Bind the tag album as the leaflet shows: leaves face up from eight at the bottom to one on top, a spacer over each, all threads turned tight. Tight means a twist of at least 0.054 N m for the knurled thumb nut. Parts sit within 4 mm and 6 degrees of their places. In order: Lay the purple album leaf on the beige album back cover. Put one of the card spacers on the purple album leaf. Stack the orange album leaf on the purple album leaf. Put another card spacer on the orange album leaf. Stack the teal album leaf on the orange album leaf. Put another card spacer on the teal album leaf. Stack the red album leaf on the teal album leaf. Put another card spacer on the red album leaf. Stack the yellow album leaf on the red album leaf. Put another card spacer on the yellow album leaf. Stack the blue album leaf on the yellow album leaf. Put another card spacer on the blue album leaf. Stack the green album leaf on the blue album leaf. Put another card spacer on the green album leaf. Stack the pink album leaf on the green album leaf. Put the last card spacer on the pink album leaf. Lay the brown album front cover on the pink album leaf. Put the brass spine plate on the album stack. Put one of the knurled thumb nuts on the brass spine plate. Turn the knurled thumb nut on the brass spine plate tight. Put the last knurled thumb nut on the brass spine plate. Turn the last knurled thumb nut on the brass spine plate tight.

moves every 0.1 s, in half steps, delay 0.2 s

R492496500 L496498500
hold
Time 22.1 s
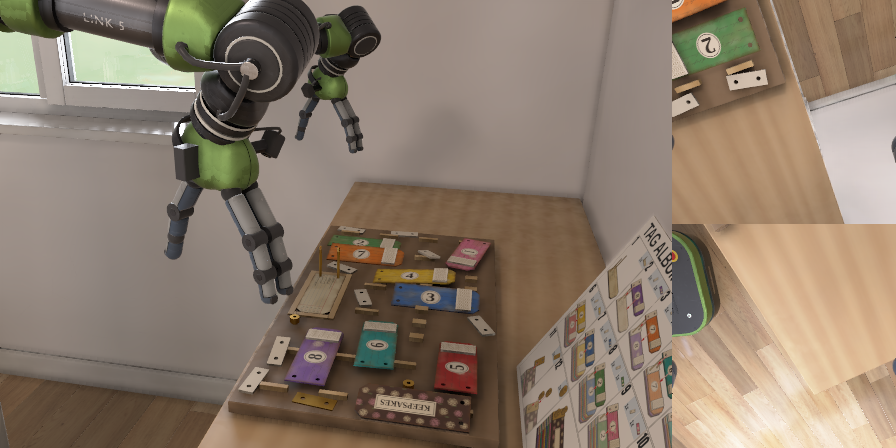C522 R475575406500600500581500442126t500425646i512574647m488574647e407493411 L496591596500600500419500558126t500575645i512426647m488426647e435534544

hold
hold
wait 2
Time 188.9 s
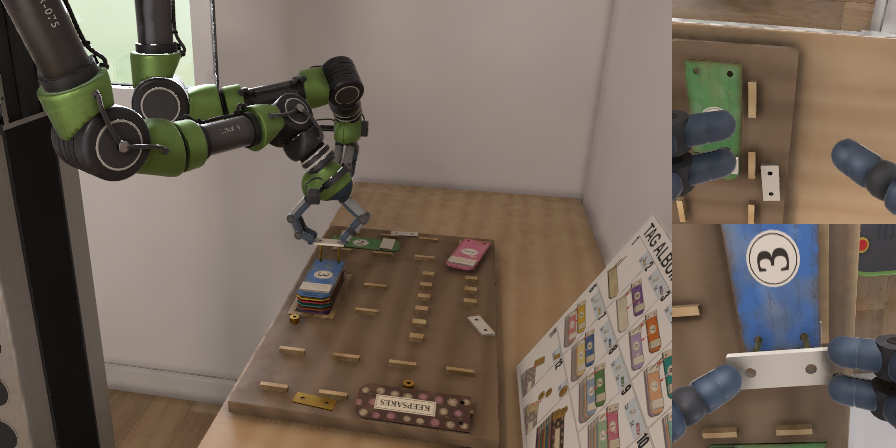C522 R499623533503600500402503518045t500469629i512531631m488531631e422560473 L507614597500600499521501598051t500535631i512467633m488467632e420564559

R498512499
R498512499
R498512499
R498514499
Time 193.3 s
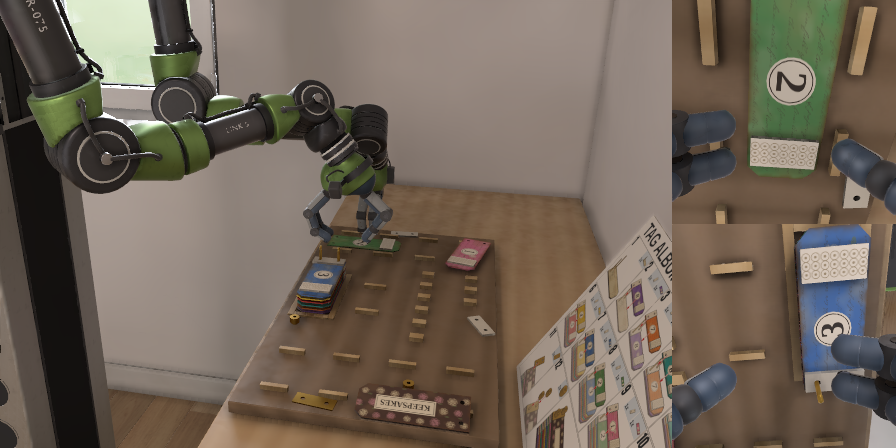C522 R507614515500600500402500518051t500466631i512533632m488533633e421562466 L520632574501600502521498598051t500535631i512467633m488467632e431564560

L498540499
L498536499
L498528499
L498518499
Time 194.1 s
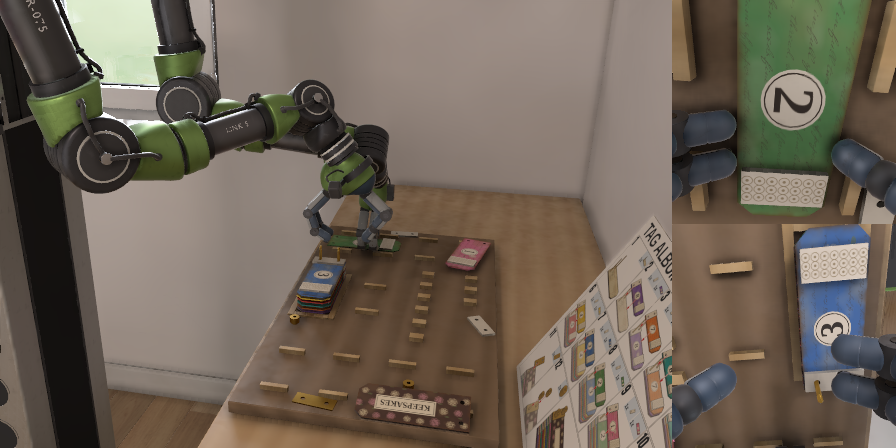C522 R507614515500600500402500518051t500466631i512533632m488533633e421562466 L521641574500600502521498598051t500535631i512467633m488467632e433564560

Lt500495498i500505498m500505499
Lt500495499
Lt500498500i500505500m500501500
Lt500497499i500502499m500502500
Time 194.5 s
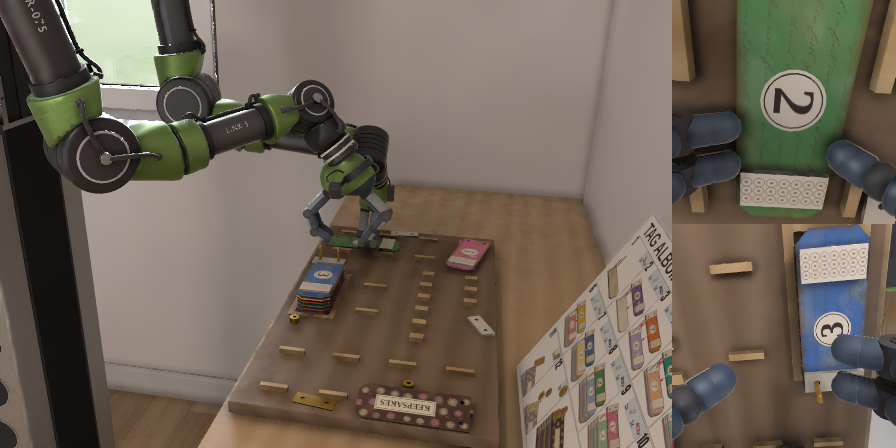C522 R507614515500600500402500518051t500466631i512533632m488533633e421562466 L521641574500600502521498598045t500532630i512470631m488470631e433564560

Lt500494497i500504498m500504499
Lt500491496i500506497m500506498
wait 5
L503500499
L508498497
L522498496
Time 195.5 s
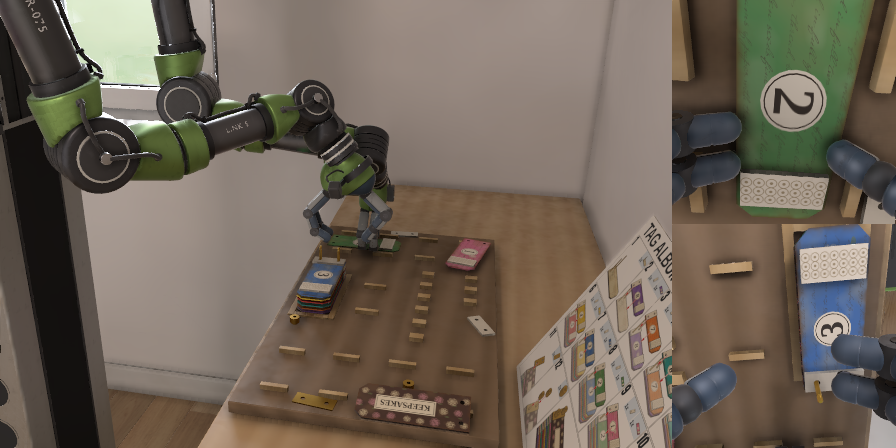C522 R507614515500600500402500518051t500466631i512533632m488533633e421562466 L521641574501600502521498598045t500531630i512470631m488470630e433564560

L535498493
L546498490
L551498488
L551498488
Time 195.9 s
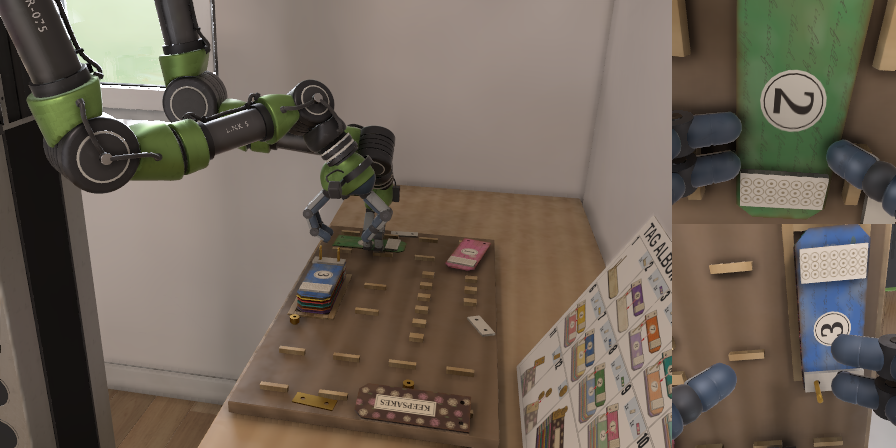C522 R507614515500600500402500518051t500466631i512533632m488533633e421562466 L524641574500600502521498598045t500531630i512470631m488470630e436564559

L549498489
L539500491
L529500492
hold
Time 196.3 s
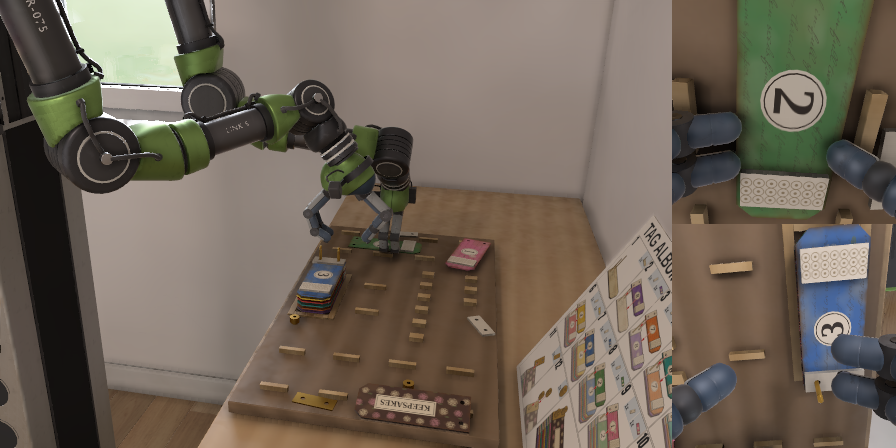C522 R507614515500600500402500518051t500466631i512533632m488533633e421562466 L532641572500600502521498598045t500531630i512470631m488470630e444562559

hold
hold
hold
R504500488500506500500 Lt500493498i500505499m500504499
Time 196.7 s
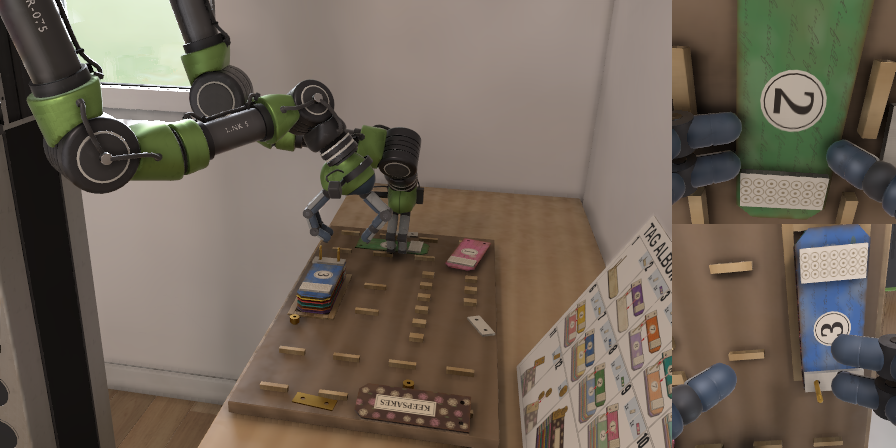C522 R507614515500600500402500518051t500466631i512533632m488533633e421562466 L535642572500600502521498598045t500532630i512470631m488470630e448561558

R510498476500514500500 Lt500498500i500502500m500502500
R523498447500532500500 L498498499t500501500i500499500m500499500
R537498420500550500500 Lt500502501i500497501m500498502
R548500399500564500500 L498494499t500504503i500496503m500496504
R551500394500568500500 L496490498m500497503
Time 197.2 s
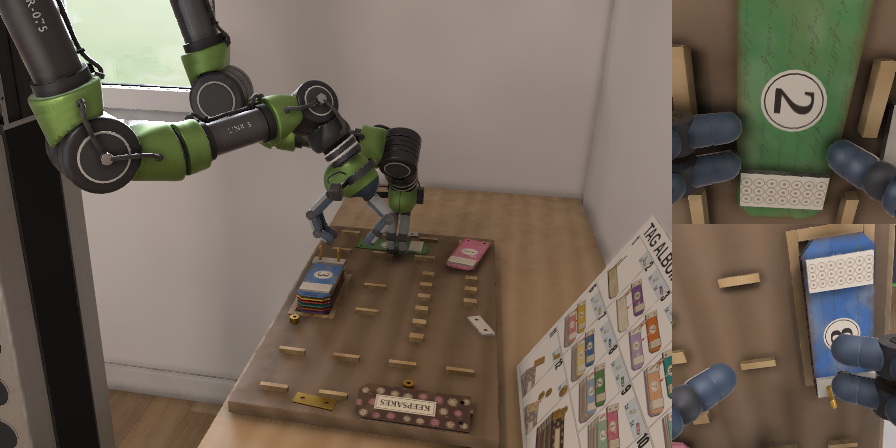C522 R509614511500600500404500527051t500466631i512533632m488533633e422562466 L535642572500600502521498598045t500532630i512470631m488469630e449561558

R542500411500556500500 L495480497
R529498436501540498500 L491468500t500499499i500499500m500500499
R515498463498524499500 L476452503i500500499
R503498481498512499500 L453442507
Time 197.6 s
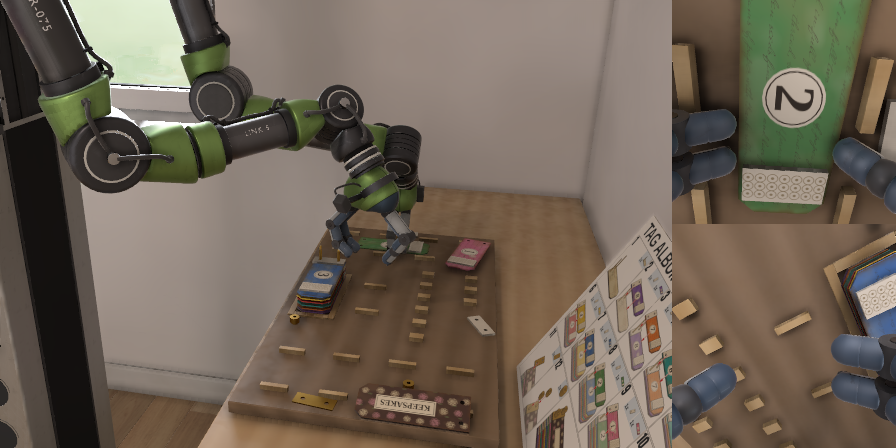C522 R517614496499600500418499557051t500466631i512533632m488533633e426561465 L535640572500600502521498598052t500536633i512466634m488466634e448561558

R499498493 L426450513
L406466516
L413482515
L434492510
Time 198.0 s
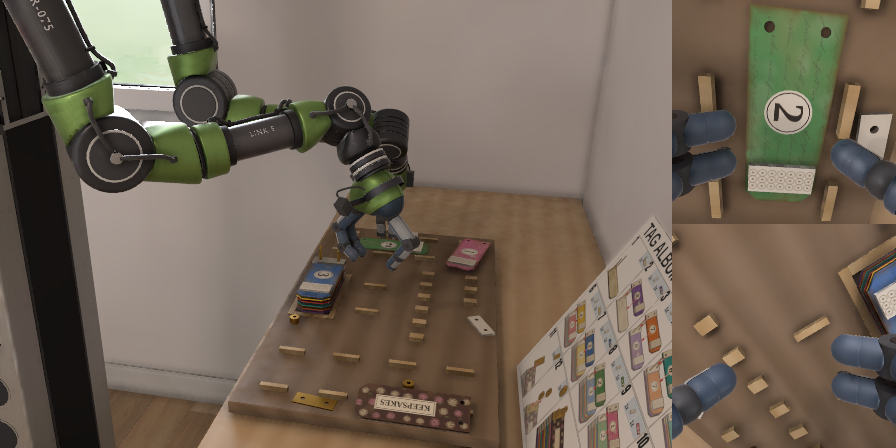C522 R518614493500600500422500563051t500465631i512533632m488533633e427560464 L528632573501600502521497598050t500534631i512467633m488467632e441563559

L461496506
hold
hold
hold
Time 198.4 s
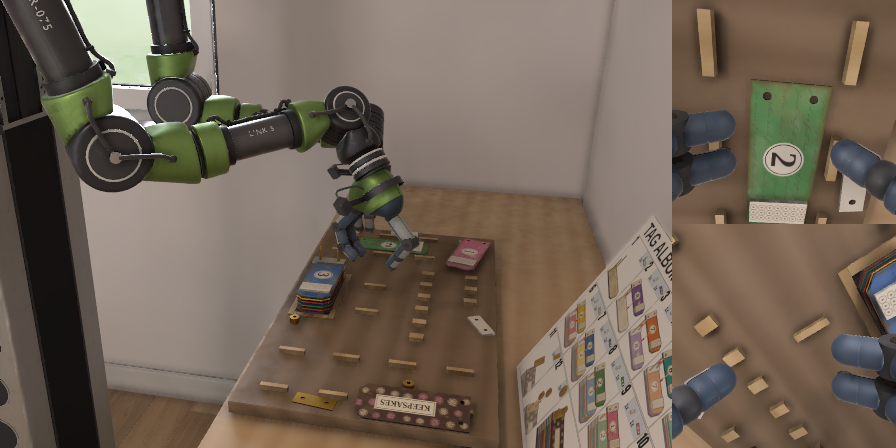C522 R518614493500600500422500563051t500466631i512533632m488533633e428560464 L518631575501600502521497598050t500534631i512467633m488467632e429564560

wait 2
L498502499
L498506499
L498514499
L497524501498500499500
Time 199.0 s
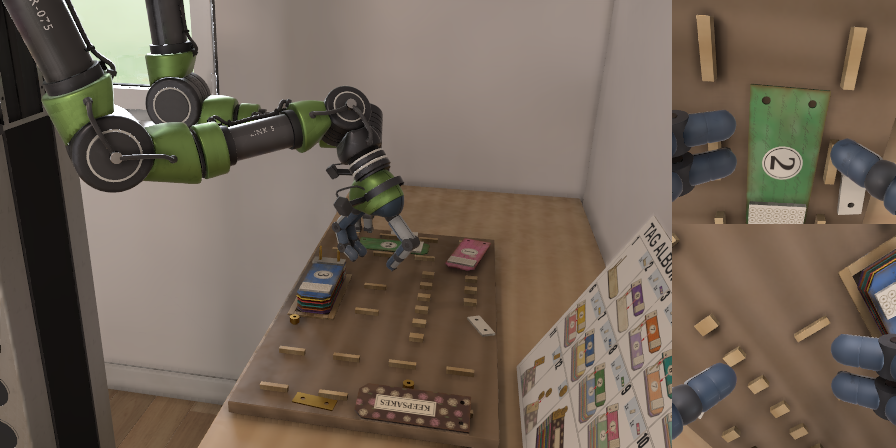C522 R518614493500600500422500563051t500466631i512533632m488533633e428560464 L518631575500600502521497598050t500534631i512467633m488467632e428564560

L496534503
L496540503
L497540501
L498536499
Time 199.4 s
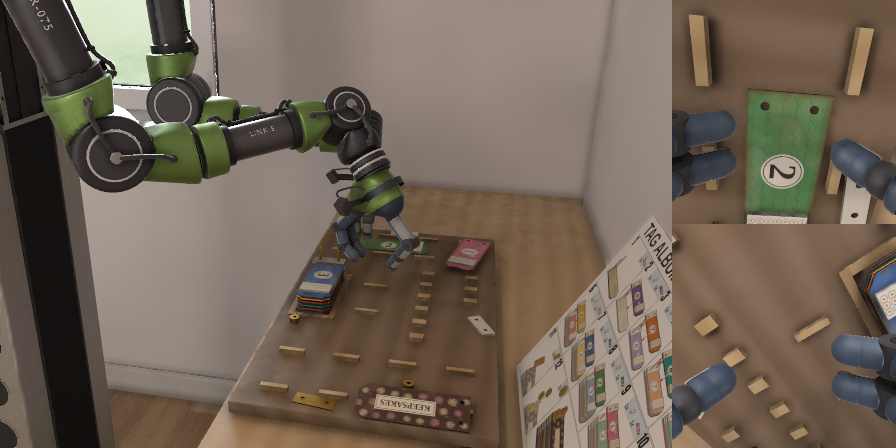C522 R518614493500600500422500563051t500466631i512533632m488533633e428560464 L518634575500600502521498598050t500534631i512467633m488467632e428564560

L498528499
L498518499
L498510499501502498500
hold
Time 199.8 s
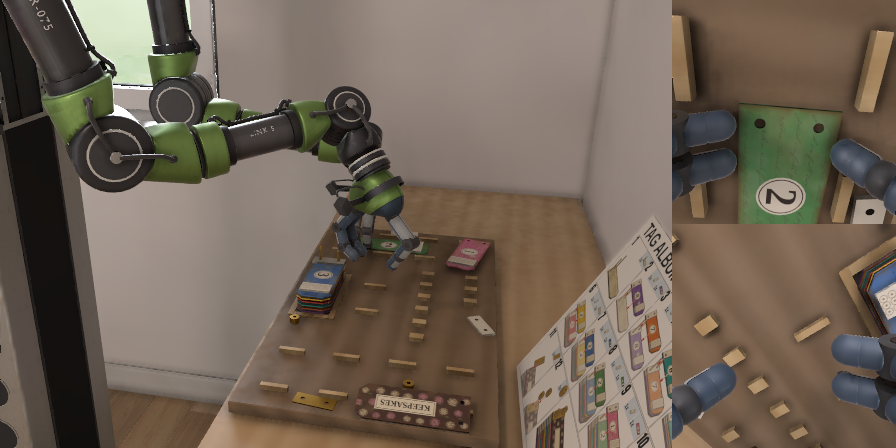C522 R518614493500600500422500563051t500465631i512533632m488533633e428560464 L518640576500600502521498598050t500534631i512467633m488467632e430564560

hold
Lt500496498i500505498m500504498
Li500505499m500505499
Lt500496499i500505499
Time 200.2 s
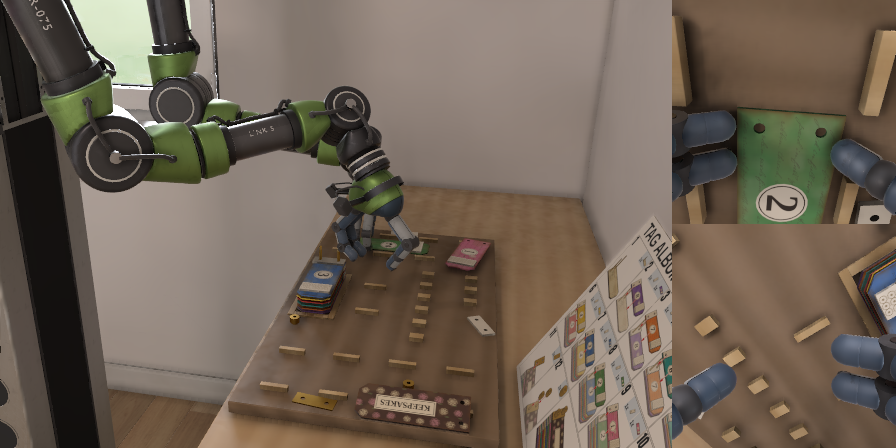C522 R518614493500600500422500563051t500466631i512533632m488533633e428560464 L518641576501600502522498598050t500534631i512467632m488467632e430564560

Li500501500m500501500
Lt500496499i500502499m500502499
Lt500495498i500503499m500503499
hold
Lt500495498i500504499m500504499
Lt500494498m500505499
hold
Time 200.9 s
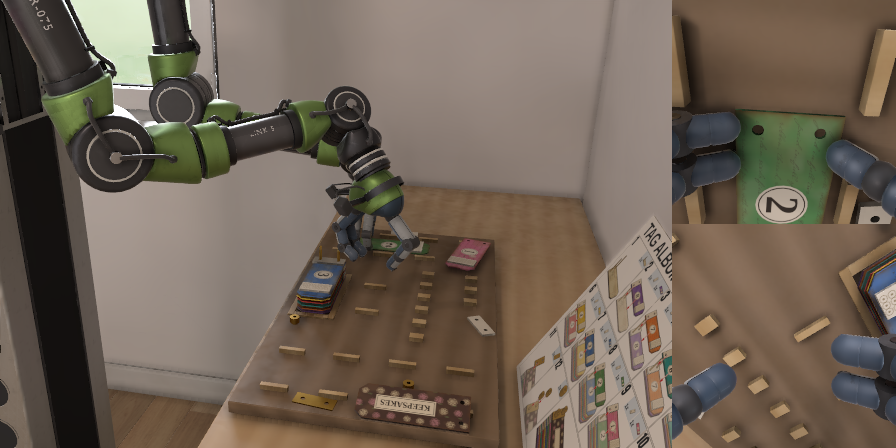C522 R518614493500600500422500563051t500465631i512533632m488533633e428560464 L518642576501600502522498598045t500531629i512469630m488470631e430564560

Lt500493497i500505498m500506498
hold
Lt500491497i500506498
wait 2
L498498499t500489496i500508498m500508498
L498496499
L498492499t500488495m500509497
L498488499i500509497
L498480499t500487495m500510497
L497468496500504500500
L493440483500516500500t500486494i500511497m500511496
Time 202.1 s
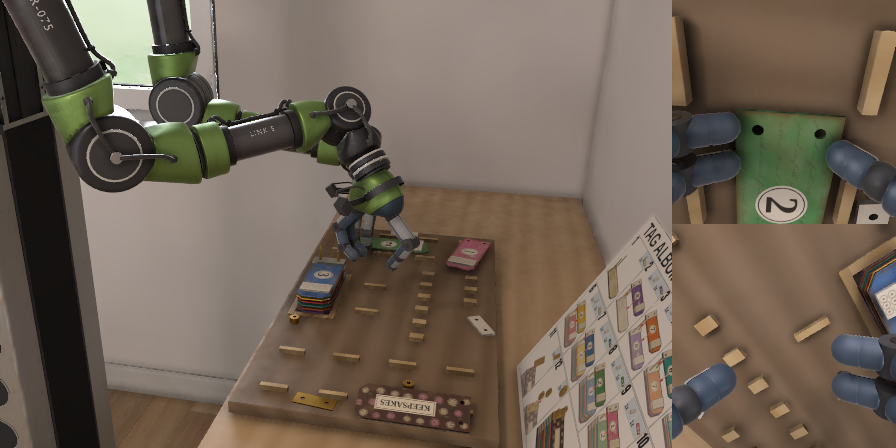C522 R518614493500600500422500563051t500466631i512533632m488533633e428560464 L518641576501600502522498598045t500531629i512469631m488469631e429564560

L485414465500532500500
L471402435500562500500
L459404406500588500500t500484493i500512496m500512496
L448428385500610500500
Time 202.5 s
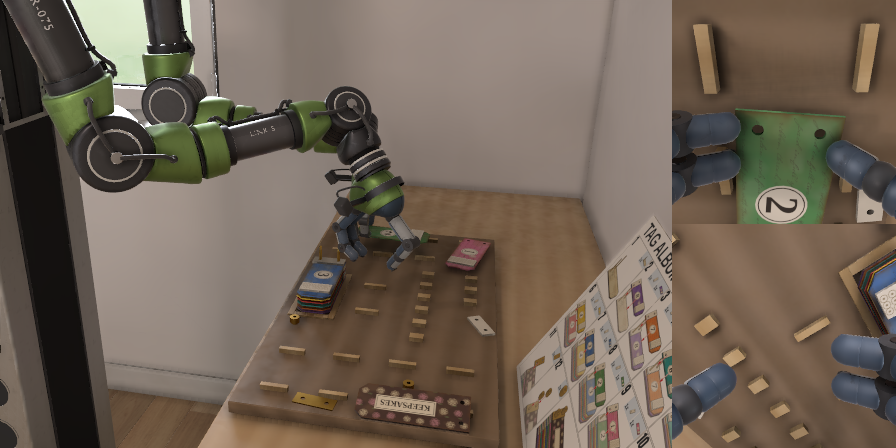C522 R518614493500600500422500563051t500466631i512533632m488533633e428560464 L517632573501600502531498595045t500531629i512469631m488469631e426565560

L443454371500624500500
L442476366500630500500
L443490367498630499500
L445496372498626499500
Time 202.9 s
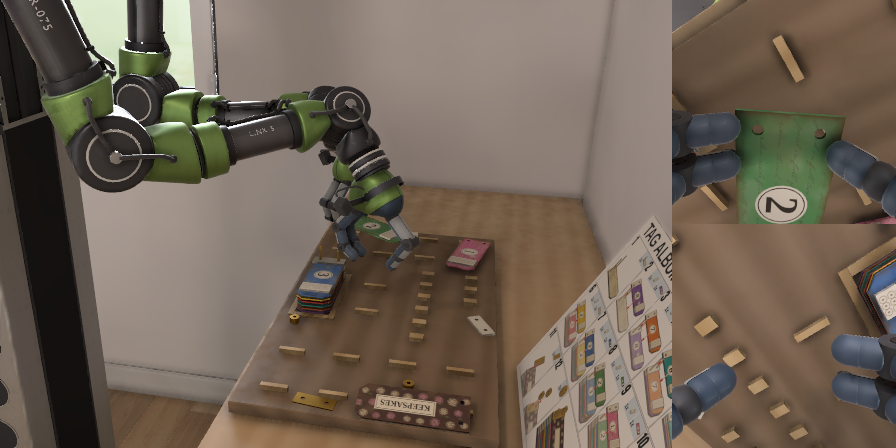C522 R518614493500600500422500563051t500465631i512533632m488533633e428560464 L509621556501600501577498563045t500531629i512469631m488469631e412564562

L449502381498616499500
L459508406498592499500
L470514432496564498500
L482514461496538498500
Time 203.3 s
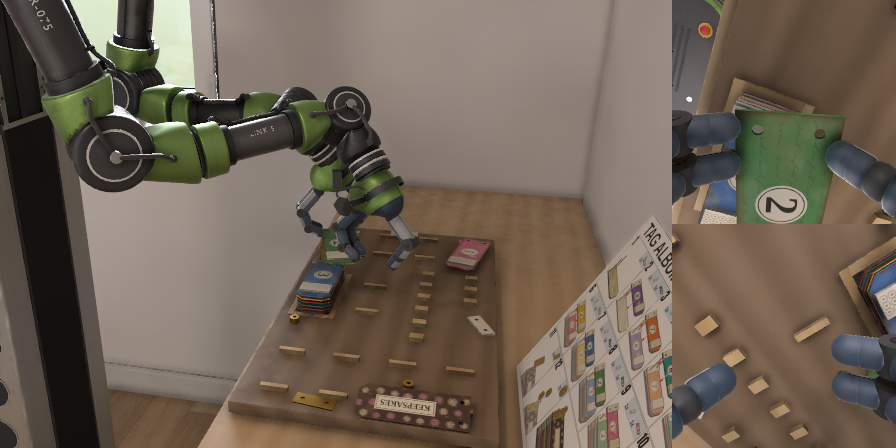C522 R518614493500600500422500563051t500465631i512533632m488533633e428560464 L501621536502600501600498503045t500531629i512469631m488469631e403562568

hold
hold
hold
hold
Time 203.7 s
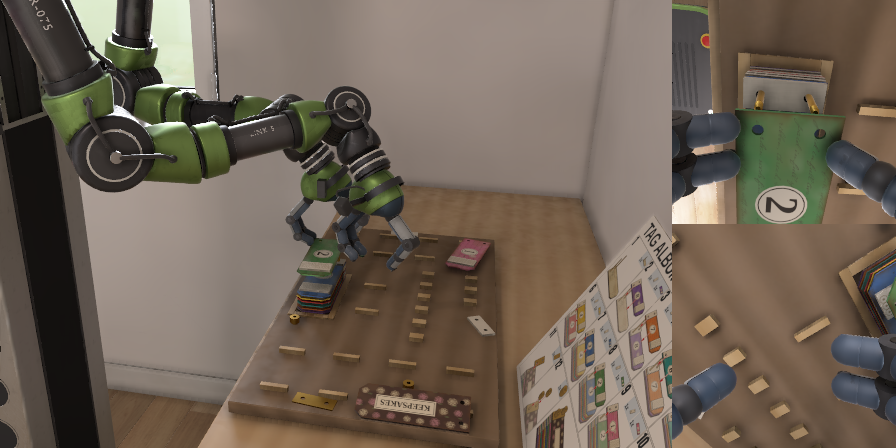C522 R518614493500600500422500563051t500466631i512533632m488533633e428560464 L498622530502600499598498481045t500531629i512469631m488469631e402561570

hold
L497500501
L497502505
L498504508499500502500
L499504511
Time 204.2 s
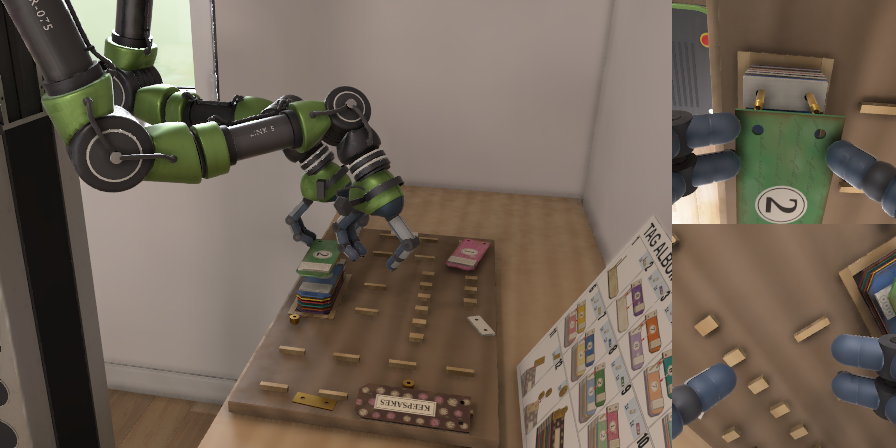C522 R518614493500600500422500563051t500466631i512533632m488533633e428560464 L498623530502600499598497480045t500531629i512469631m488469631e402561570

L500506509501500503500
L499506506
L499508502
L497510501
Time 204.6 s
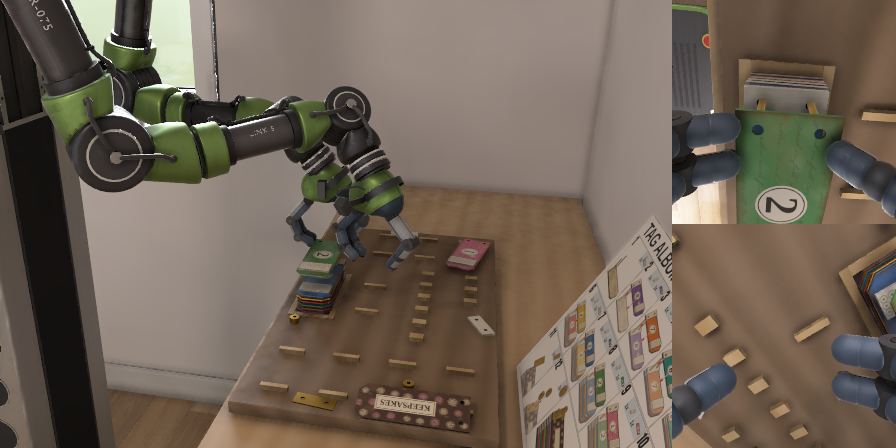C522 R518614493500600500422500563051t500466631i512533632m488533633e428560464 L498624532501600499598498480045t500531629i512469631m488469631e401561570

L498512499
L498512499
L498512499
L498512499
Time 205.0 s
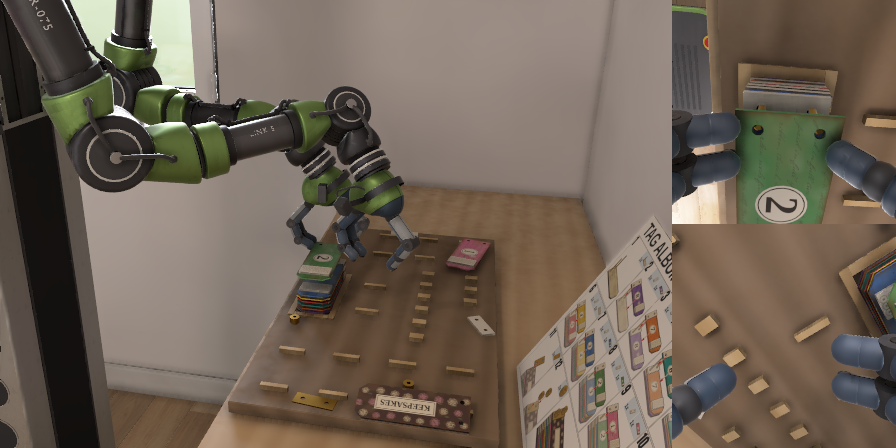C522 R518614493500600500422500563051t500465631i512533632m488533633e428560464 L498625532501600499598499480045t500531629i512469631m488469631e402561570

L498514499
L498514499
L498514499
L498514499
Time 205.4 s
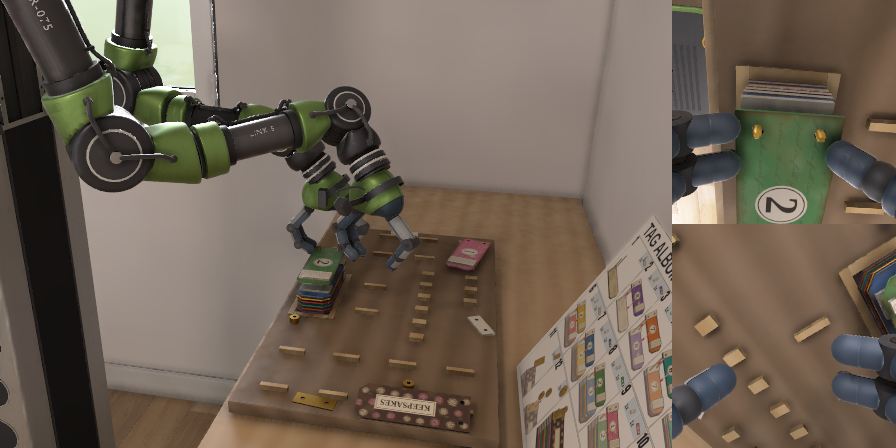C522 R518614493500600500422500563051t500465631i512533632m488533633e428560464 L498628532501600499598499480045t500531629i512469631m488469631e402561570

L498514499
L498514499
L498510499
hold
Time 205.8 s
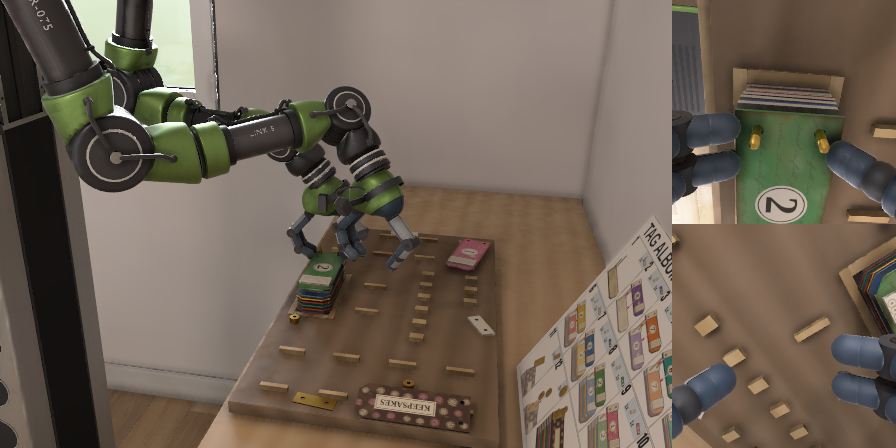C522 R518614493500600500422500563051t500466631i512533632m488533633e428560464 L499630532501600499598499480045t500531629i512469631m488469631e402561569

hold
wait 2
R503492490500506500500 L498502499t500492497i500506498m500507498
R510482481500514500500 Lt500499500i500501500m500501500
R525462457500532500500 L498500499t500502500i500498500m500498500
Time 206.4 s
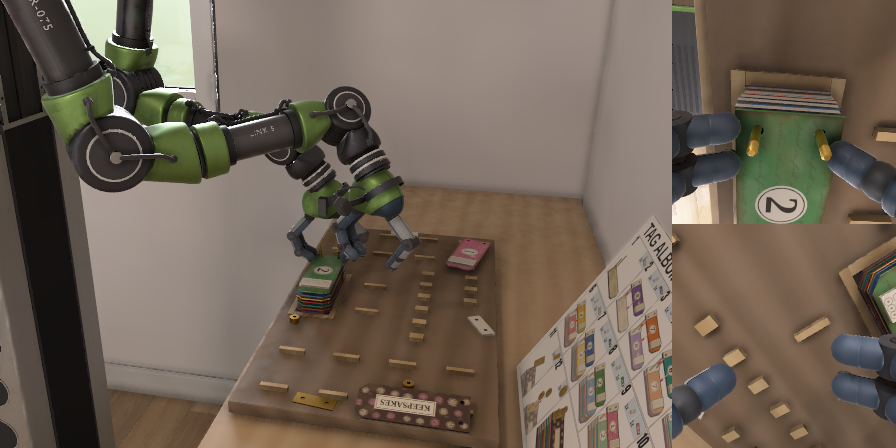C522 R518614493500600500422500563051t500466631i512533632m488533633e428560464 L499631532501600499598499480045t500531629i512469631m488469631e402562569

R539444434500550500500 L498496499t500503502i500497502m500497502
R551430416500564500500 L498492499t500504504i500496504m500496504
R553428412500568500500 L498490499i500497503m500497503
R545438427500556500500 L498480499
